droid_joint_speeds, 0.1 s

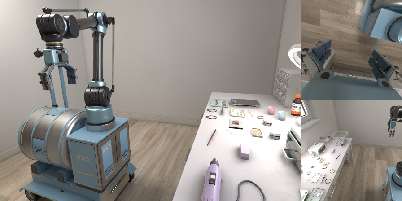R joints 73 -17 100 1 90 -73, 372 -375 244, 0 0 -100, 0 100 0, 120. Camera 1033 -963 390, -37 89 -27, 93 37 -4

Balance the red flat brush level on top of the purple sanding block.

[0.00, 0.00, -0.01, -0.01, 0.01, 0.00, 0.15]
